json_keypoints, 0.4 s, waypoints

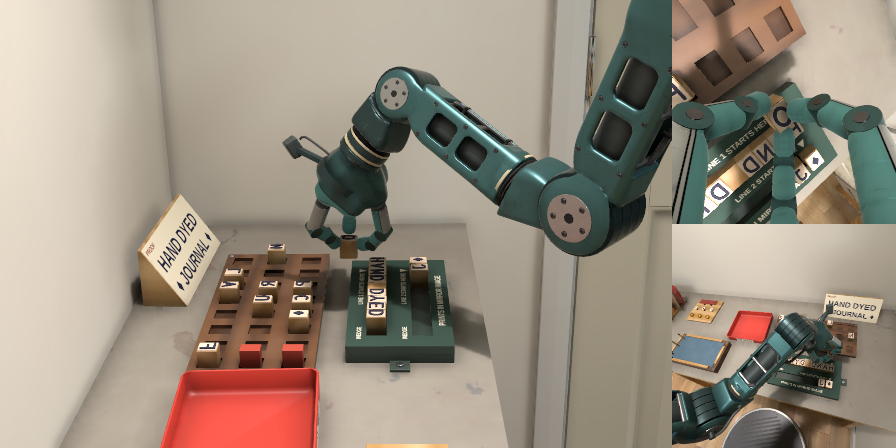R 279 -431 83, -12 -49 -86, -98 -7 18, 19, tips 0 -21 152, 10 6 149, -18 11 152. Camera 713 736 601, -31 -87 -37, -94 35 -3
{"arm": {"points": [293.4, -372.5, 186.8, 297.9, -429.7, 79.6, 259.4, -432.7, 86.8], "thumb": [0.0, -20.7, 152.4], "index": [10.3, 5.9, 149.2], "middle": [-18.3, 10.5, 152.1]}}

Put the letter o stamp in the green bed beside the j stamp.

{"arm": {"points": [233.3, -309.5, 185.9, 229.9, -367.1, 80.0, 206.1, -368.9, 84.5], "thumb": [0.0, -14.2, 150.0], "index": [10.0, 5.8, 149.1], "middle": [-10.3, 6.1, 148.9]}}
